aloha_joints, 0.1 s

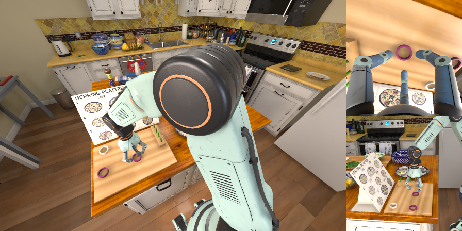R joints -28 18 108 -5 47 -43, 394 210 70, 0 -1 -100, 27 96 -1, 58, tips 0 -37 147, 32 18 147, -32 19 147. Torso joints 276. Base. Camera 45 172 616, 64 -33 -70, -47 -89 0
[-0.486, 0.317, 1.888, -0.095, 0.824, -0.747, 0.41, 0.000, -0.037, 0.147, 0.032, 0.018, 0.147, -0.032, 0.019, 0.147, 0.276, 0.000, 0.000, 0.000]

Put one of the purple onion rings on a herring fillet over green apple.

[-0.482, 0.346, 1.900, -0.096, 0.782, -0.748, 0.40, 0.000, -0.037, 0.147, 0.033, 0.019, 0.147, -0.032, 0.019, 0.147, 0.276, 0.000, 0.000, 0.000]
